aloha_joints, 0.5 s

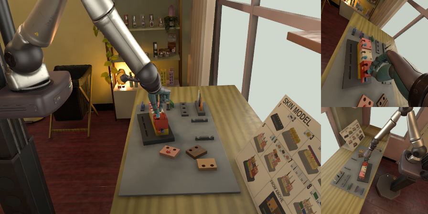R joints 25 50 28 109 50 23 -124, 491 108 151, 2 5 -100, 34 94 6, 2, tips 15 39 124, 24 54 125, 6 57 125, -10 43 56, -22 42 51. Torso joints 857. Base. Camera 516 -834 615, -1 90 -43, 100 -1 -4
[0.442, 0.872, 0.497, 1.900, 0.875, 0.409, -2.172, 0.02, 0.015, 0.039, 0.124, 0.024, 0.054, 0.125, 0.006, 0.057, 0.125, -0.010, 0.043, 0.056, -0.022, 0.042, 0.051, 0.857, 0.000, 0.000, 0.000]

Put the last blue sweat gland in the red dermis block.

[0.449, 0.888, 0.509, 1.904, 0.876, 0.391, -2.194, 0.00, 0.016, 0.051, 0.120, 0.023, 0.048, 0.123, 0.006, 0.050, 0.122, -0.010, 0.043, 0.056, -0.021, 0.042, 0.051, 0.857, 0.000, 0.000, 0.000]
